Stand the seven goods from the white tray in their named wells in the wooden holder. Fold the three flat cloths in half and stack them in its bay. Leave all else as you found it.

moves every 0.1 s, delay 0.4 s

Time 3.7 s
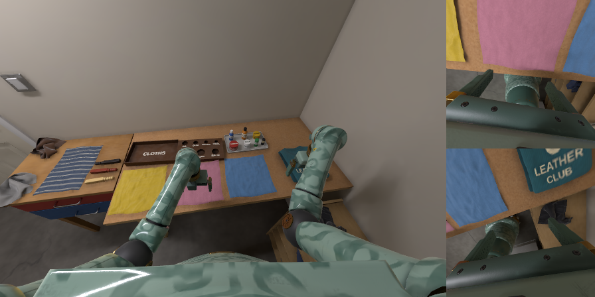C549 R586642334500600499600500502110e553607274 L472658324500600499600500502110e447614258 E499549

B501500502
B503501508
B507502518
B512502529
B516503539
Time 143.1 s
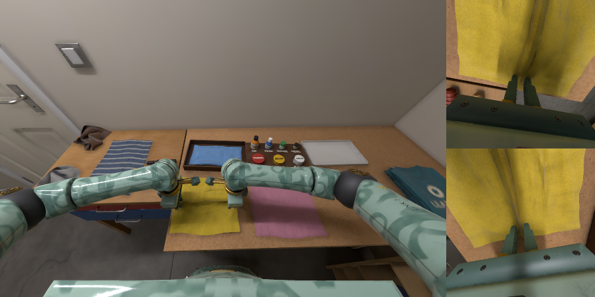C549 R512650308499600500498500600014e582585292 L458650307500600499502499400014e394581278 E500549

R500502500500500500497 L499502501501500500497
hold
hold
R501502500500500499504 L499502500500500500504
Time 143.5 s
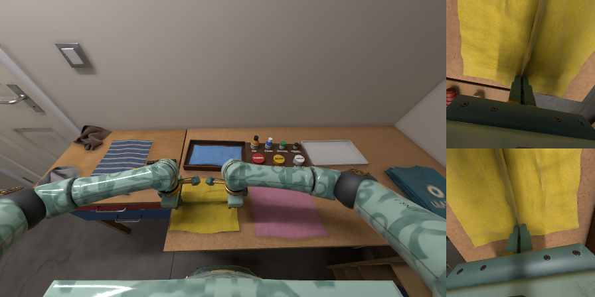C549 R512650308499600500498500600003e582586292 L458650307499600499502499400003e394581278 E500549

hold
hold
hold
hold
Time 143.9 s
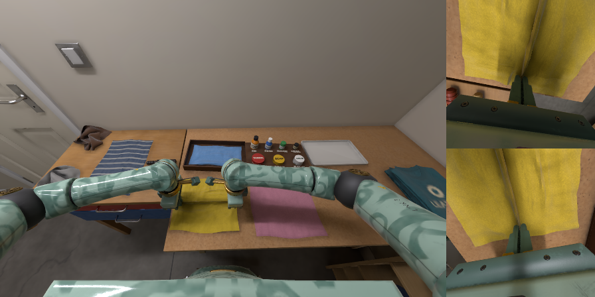C549 R512650308499600500498500600002e582586292 L458650307500600500502500400002e394581278 E500549

L499502500500500501520
hold
L500502500
hold
hold
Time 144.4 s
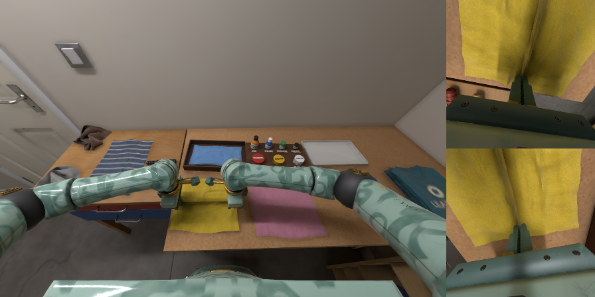C549 R512650308500600500498500600002e582585292 L458650307500600500502500400017e394581278 E500549

hold
L500502500500500500520
hold
hold
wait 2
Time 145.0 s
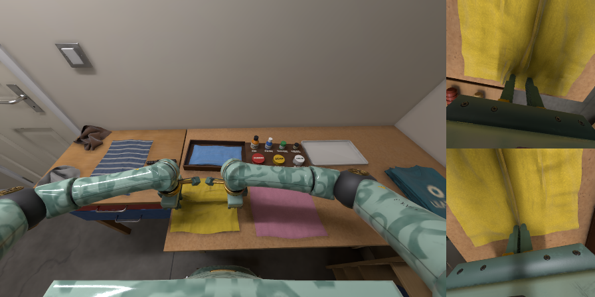C549 R512650308500600500498500600002e582585292 L458650307499600500502500400023e394581278 E500549

hold
L500502499500500500519
hold
hold
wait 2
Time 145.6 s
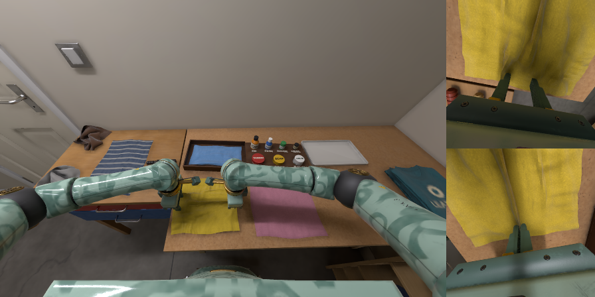C549 R512650308500600500498500600002e582585292 L458650307499600499502499400059e394581278 E500549

hold
L499501501
L499499501
L500496502
L501493502
L501493501
L500495500
hold
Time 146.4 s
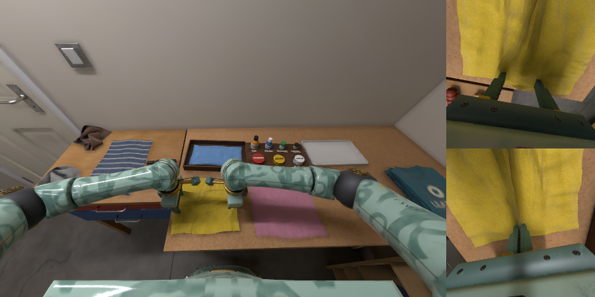C549 R512650308500600500498500600002e582585292 L458650307499600499502500400060e394581278 E500549

hold
hold
hold
hold
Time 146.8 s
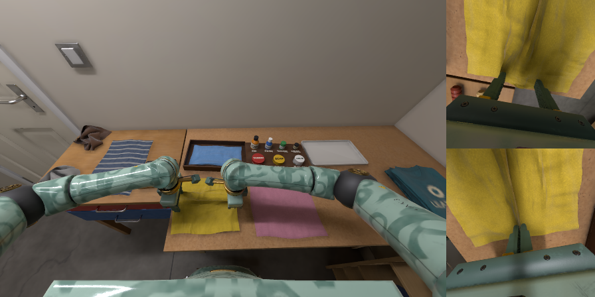C549 R512650308500600500498500600002e582585292 L458647308499600500502500400060e394580279 E500549

L501500501
hold
L500500500
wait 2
L501501502500500500495
L501501503
L501503503500500500495
L501505503
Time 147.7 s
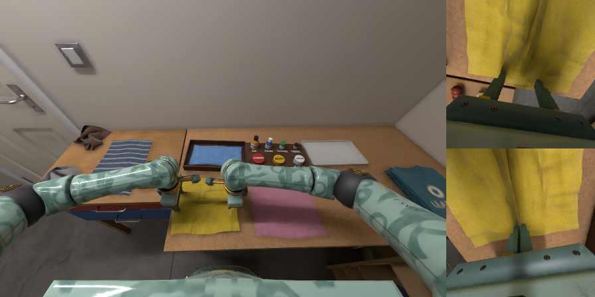C549 R512650308500600500498500600002e582585292 L458647308499600500502500400060e394580279 E500549

L501506502500500500495
L500505501
L500504499
L500503499500500500497
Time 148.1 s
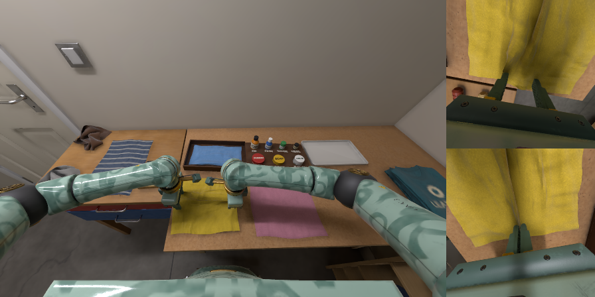C549 R512650308500600500498500600002e582585292 L459649309499600499502500400050e395580279 E500549

hold
hold
hold
L500503499499500500495
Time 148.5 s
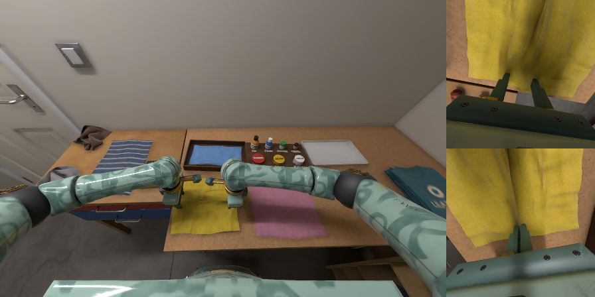C549 R512650308500600500498500600002e582585292 L459650310499600500502500400043e395581279 E500549

hold
L500503498499500500495
hold
L500503498499500500497
hold
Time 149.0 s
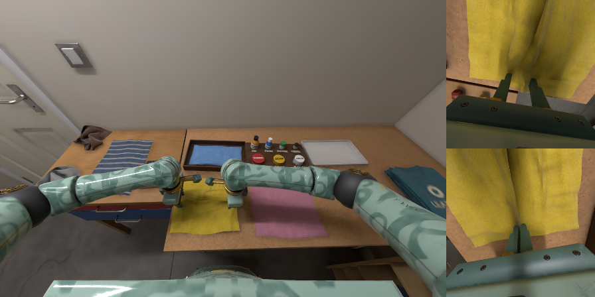C549 R512650308500600500498500600002e582585292 L459650310499600500502500400038e395581279 E500549

hold
hold
L500503498499500500495
hold
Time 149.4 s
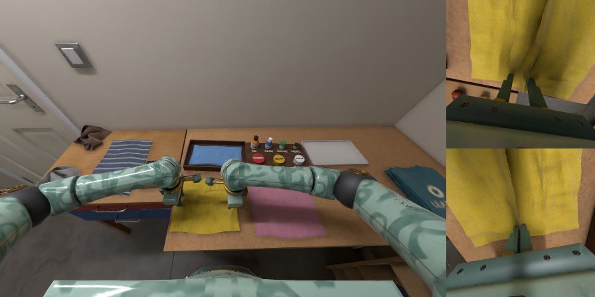C549 R512650308500600500498500600002e582585292 L459650310499600501502501400031e395581279 E500549

L500503497498500499495
hold
L500503498499500500497
hold
hold
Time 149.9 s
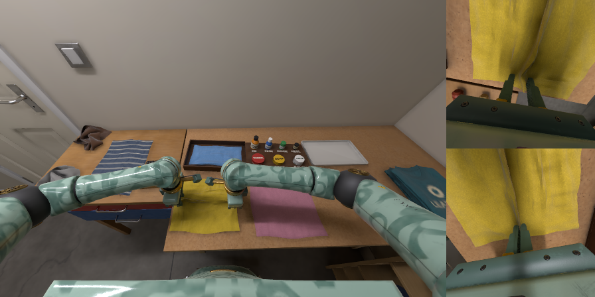C549 R512650308500600500498500600002e582585292 L459650310499600501502501400021e395581279 E500549

hold
L500503497499500500494
hold
L500503497499500500495
hold
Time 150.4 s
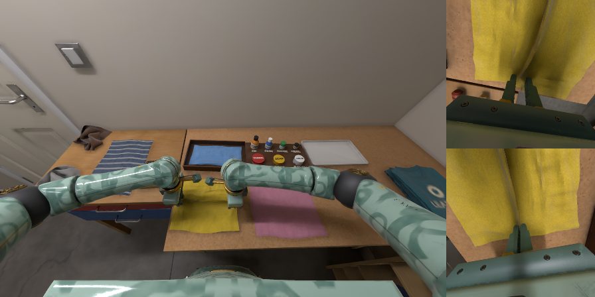C549 R512650308500600500498500600002e582585292 L459650310500600501502501400019e395581279 E500549

L500503498498500500497
hold
hold
hold
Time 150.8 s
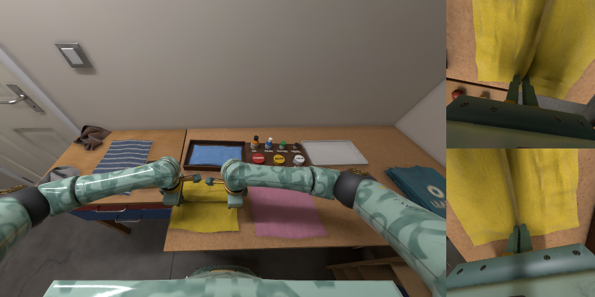C549 R512650308500600500498500600002e582585292 L459650310500600501502501400009e395581279 E500549

L499503498499500500497
hold
hold
R500499500e501503498 L499501499
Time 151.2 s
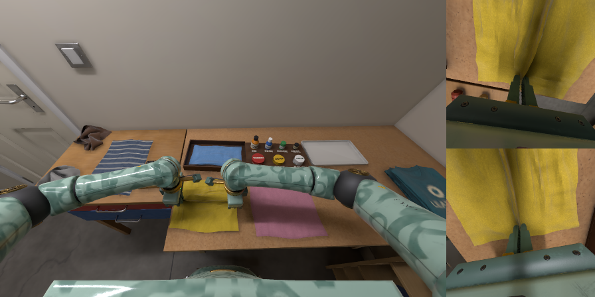C549 R512650308500600500498500600002e581585292 L459650310500600500502500400006e395581279 E500549

R501496501 L499497499
R501490501 L499491500
R500484501 L500486500
R500480501500500500500 L500481501
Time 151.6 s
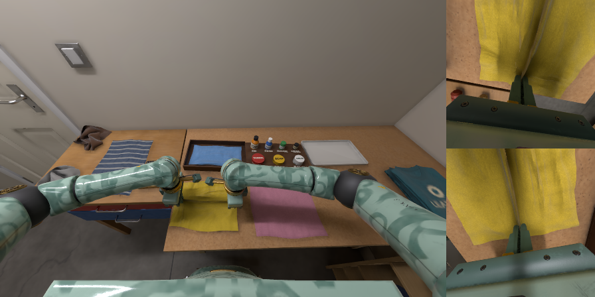C549 R512650308500600500498500600002e581585292 L459650310500600500502500400003e395581279 E500549

R501478501 L500477501
R501477501 L500476501
R501476501 L500476501
R501476501 L500476502
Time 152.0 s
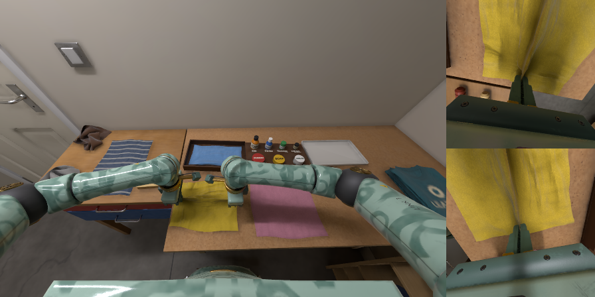C549 R512646309500600500498500600002e582584293 L459646310500600499502499400003e395579280 E500549

R501476501 L500476502
R501477501 L500477501
R500477501 L500477501
R500476502 L500476501
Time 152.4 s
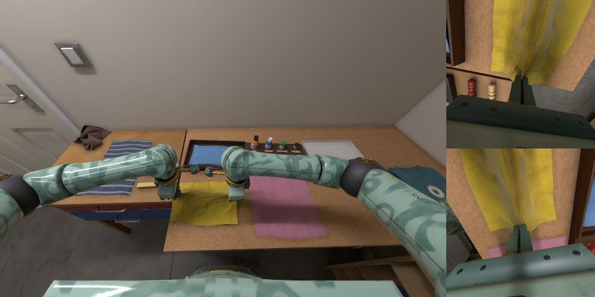C549 R512636309499600500498500600002e583578296 L459636310500600499502499400003e393574282 E500549

R500476501 L500476502
R501478501 L500478502
R501479501 L500479501
R501482501e500490503 L500482500
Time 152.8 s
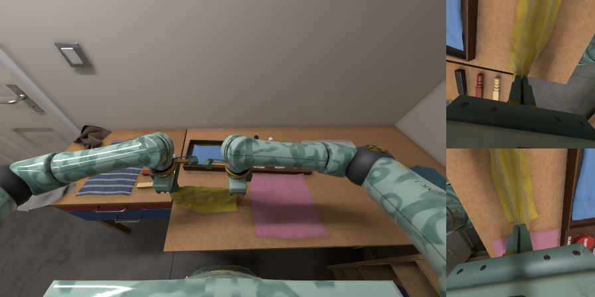C549 R512626310500600500498500600002e584571300 L459626311500600499502499400003e392568285 E500549

R500486500 L500486501
R500491500 L500490501
R500494500 L500494500
R501497500 L500497500
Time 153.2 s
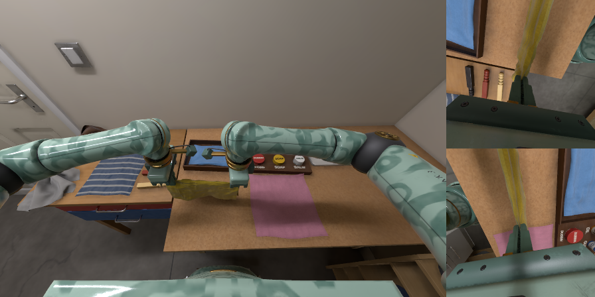C549 R512615311499600500498500600002e584563302 L459616312500600499502499400003e392562288 E500549

hold
hold
hold
hold
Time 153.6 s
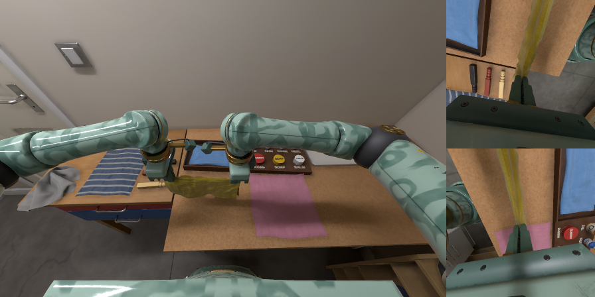C549 R512611311500600500498500600002e584561303 L459611312500600499502499400003e392559289 E500549

hold
hold
hold
hold
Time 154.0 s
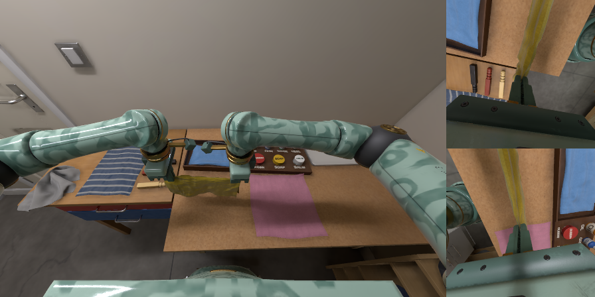C549 R512611311500600500498500600002e584560303 L459611313500600499502499400003e392559289 E500549

hold
hold
hold
hold
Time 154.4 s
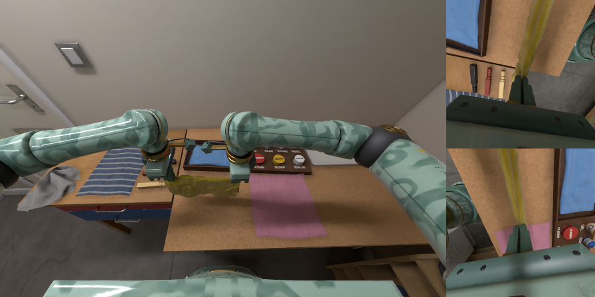C549 R512611311500600500498500600002e584560303 L459611313500600499502499400003e392559289 E500549

hold
hold
hold
hold
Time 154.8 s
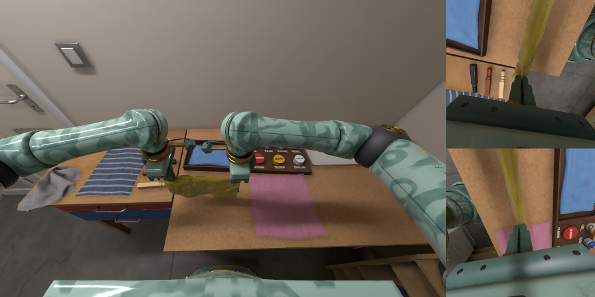C549 R512611311500600500498500600002e584560303 L459611313500600499502499400003e392559289 E500549

hold
hold
hold
hold
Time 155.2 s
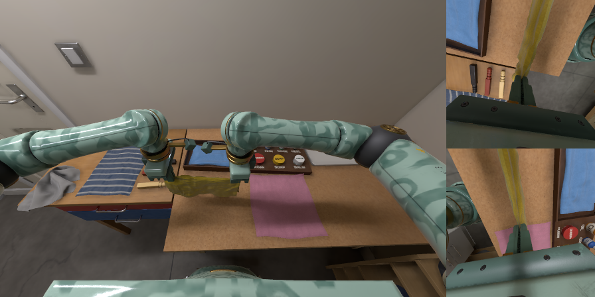C549 R512611311500600500498500600002e584560303 L459611313500600499502499400003e392559289 E500549

R501499503501503500500 L500499503501503500500
R502498507501505499500 L501498507502505500500
R503497513502504499500 L503497513503504501500
R505496518504502500500 L504496520505502501500
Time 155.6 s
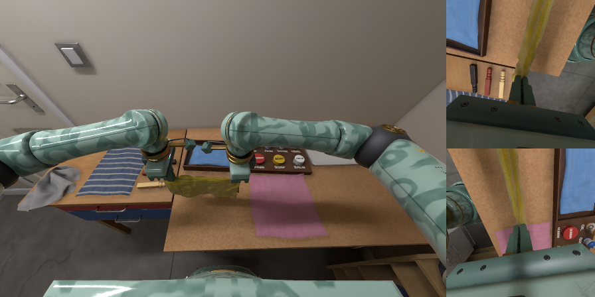C549 R512611311500600500498500600002e584560303 L459611313500600499502499400003e392559289 E500549

R507495525506501500500 L505495527506501500500
R507495530508501500500 L506495532507501499500e510506506
R507495534508501499500 L505495535508501499500
R507496535508501499500 L505496537509501500500
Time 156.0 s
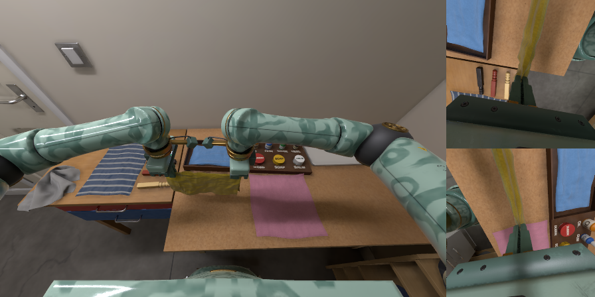C549 R513610316500600503503497600002e584559304 L460610317499600503497503400003e393559290 E500549

R506497536509501499500 L505497538509501500500
R506498537509501499500e496508499 L504498538509500500500
R505498538509500500500 L503499538509500500500
R504499538508500499500 L503499538509500500500
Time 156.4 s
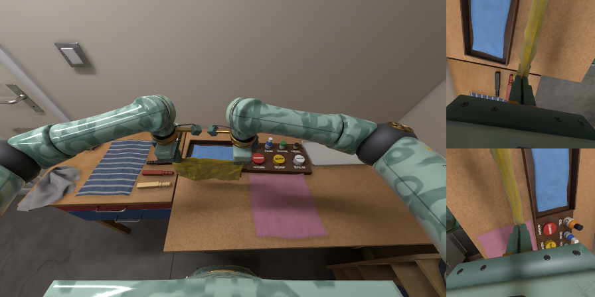C549 R516608329501599513504487599002e585559303 L463608332500599513496513401003e397560293 E500549

R504500538508500499500 L503499538509500499500
R504499538509500500500 L503499537509500499500
R504499538509500500500 L503499537508500500500
R504499538509500499500 L503499538508500500500
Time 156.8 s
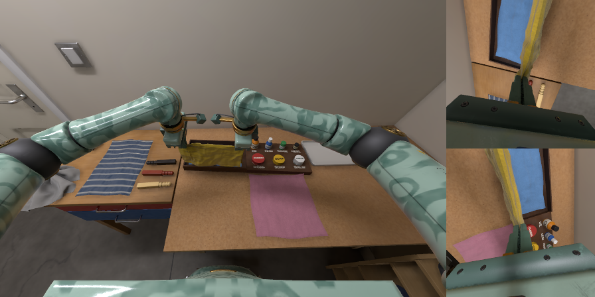C549 R518608346501597525505475597002e584561303 L465608349501597525495525403003e404562296 E500549

R503500538509500499500 L502499539509500500500
R503500538508500499500 L501500538509500500500
R503500537508500499500 L501500537509500500500
R502500536508500500500 L501500536508500499500
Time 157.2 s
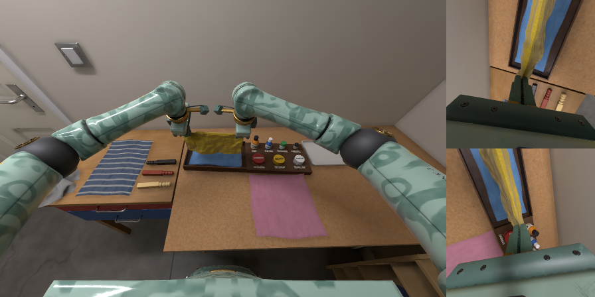C549 R520608365502593537505463593002e578563304 L466608367501593537495537407003e412564300 E500549

R502500534508500500500 L501500534508500499500
R502500530507500499500 L501500531507500500500
R502504523506500499500 L500504523506500500500
R501509516504500500500 L500509515504499500500
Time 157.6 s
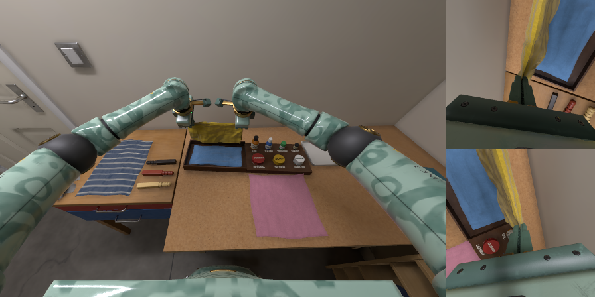C549 R521608379503589546505454589002e573562305 L467608382502589546495546411003e418565302 E500549

R501513509503500500500 L500513508
R501514504 L500515504501500500500
R500514501 L500514501
R500512499 L499511500501500500500
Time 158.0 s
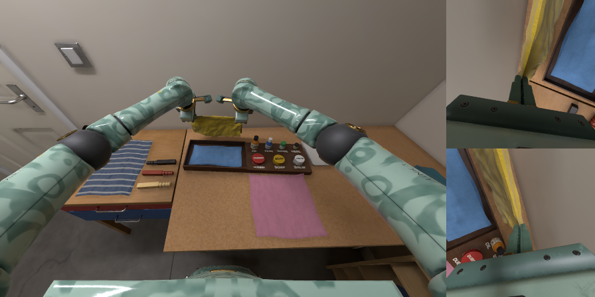C549 R522610391503585553504447585002e566561306 L468610394503585553495553416003e426564304 E500549

R500508499 L499508500
R500505500 L499505500
L499502499
hold
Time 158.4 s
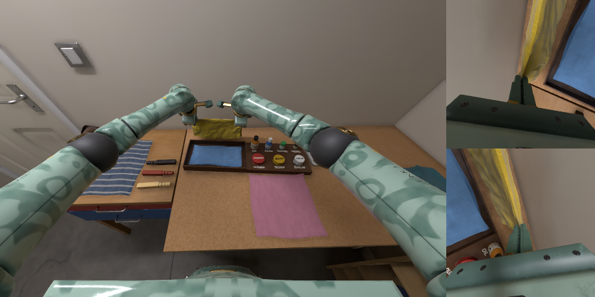C549 R522616393503584555504445584002e563564305 L468616396503584554495554416003e430566304 E500549

hold
hold
hold
hold
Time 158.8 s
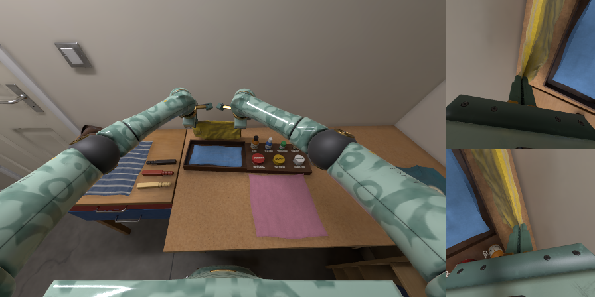C549 R522618393503584555504445583002e563565305 L468618396503584555495555416003e430567304 E500549

hold
hold
hold
hold
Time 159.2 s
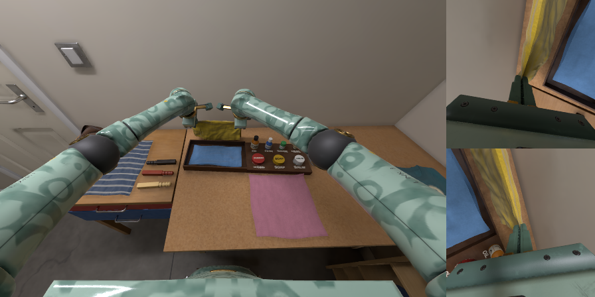C549 R521618393503584555504445584002e563565305 L468618396503584555495555416003e430567304 E500549

hold
hold
hold
hold
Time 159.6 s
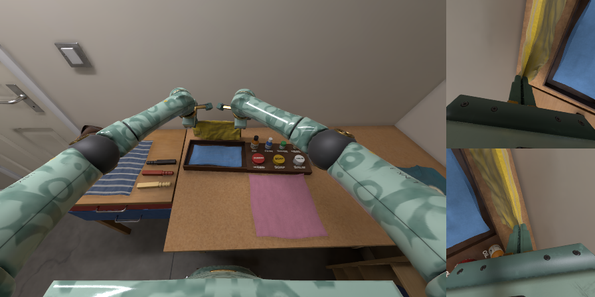C549 R521618393503584555504445584002e563565305 L468618396503584555495555416003e430567304 E500549

hold
hold
hold
R501501497 L500501498
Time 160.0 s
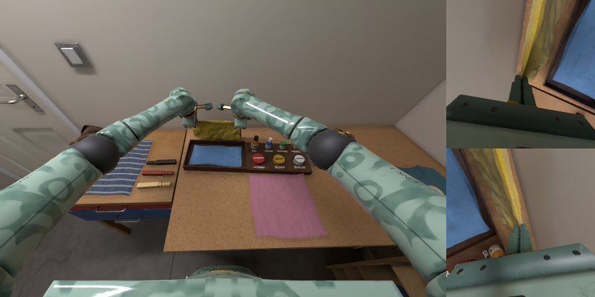C549 R522618393503584555504445584002e563565305 L468618396503584555495555416003e430567304 E500549

R501502495500499500500 L500502496500499500500
R500504492 L499504492
R500506489 L499505489
R500507488 L499507488
R500507487 L499507487
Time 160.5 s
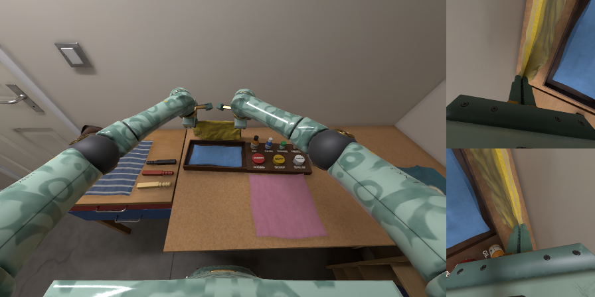C549 R522618393503584555504445583002e563565305 L468618395503584555495555416003e430567303 E500549

R500507487 L500507487
R500507487 L499508487
R500508487 L499508487
R500508487 L499508486
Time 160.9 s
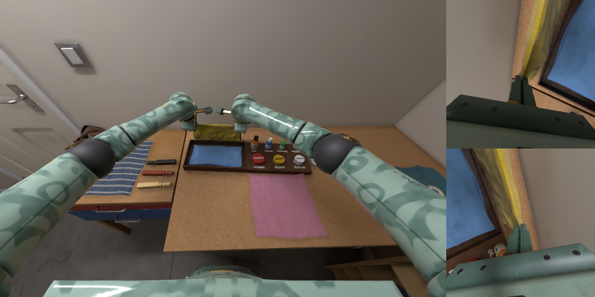C549 R521621389502584555504445584002e567568304 L467621391502584555496555416003e426570302 E500549

R500507487 L499508487
R500508487499501500500e506503498 L499508487499500500500
R500509487 L499508487
R500508487 L499507488
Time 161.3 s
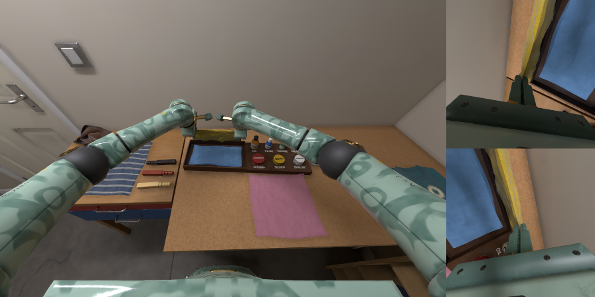C549 R521624383502584555504445584002e571571302 L467624386502584555496555416003e422573299 E500549

R500508487 L499508488
R500508487 L499508487
R500508487 L499508487
R500507488 L499508487
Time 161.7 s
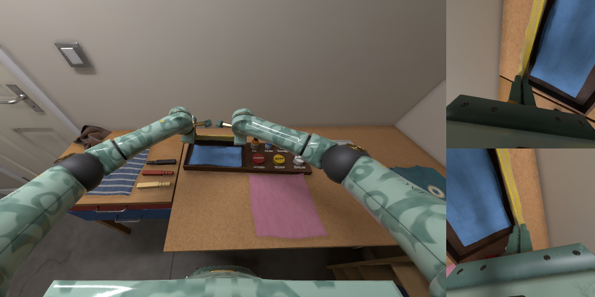C549 R521628377502584554504446584002e574573301 L467628380502584554496554416003e418576297 E500549

R500508488499500500500 L499508487
R500508487 L499508487499500500500
R500508487 L499508487
R500508487 L499507487
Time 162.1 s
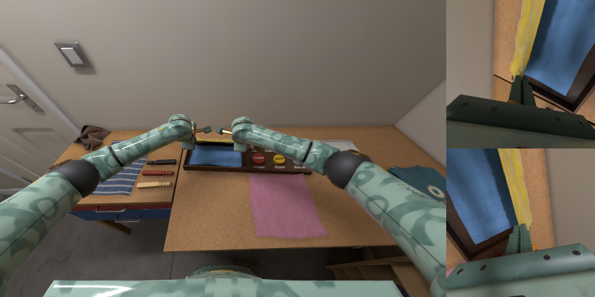C549 R521632372503584554504446584002e576576299 L467632375502584554496554416003e415579294 E500549

R500507486499500499500 L499507487499500500500
R500507486 L499507487
R500507487499500500500 L499507487
R500507487499500500500 L499507487499500501500
